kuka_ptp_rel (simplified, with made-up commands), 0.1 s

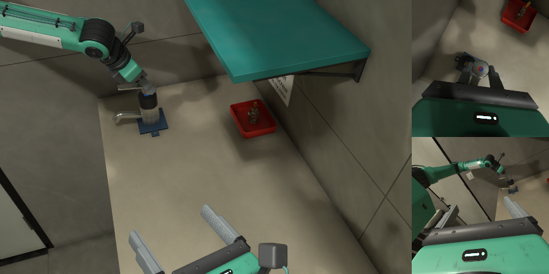R joints 13 33 -19 124 -71 63 -35, 427 -65 331, -5 100 -7, 94 2 -33, 110. L joints 66 72 -84 104 57 -53 -136, 617 449 174, 49 2 -87, 2 -100 -1, 39. Torso joints 797. Base. Camera 330 -305 773, 37 59 -72, 84 -55 -1

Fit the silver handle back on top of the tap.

L: PTP_REL {A1 -0.31, A2 0.25, A3 0.10, A4 -1.36, A5 0.84, A6 1.09, A7 -1.34}
L: GRIP(0.3)
